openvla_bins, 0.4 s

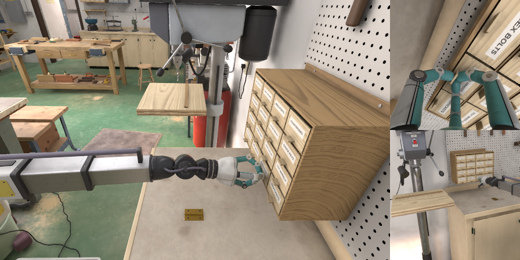R 212 143 658, 99 13 11, 16 -84 -51, 6, tips 0 -11 134, 8 7 135, -9 7 134. Camera 606, 3 -85 -52

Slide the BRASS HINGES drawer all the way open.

92 127 127 128 128 128 0 128 138 123 120 124 120 137 123 120
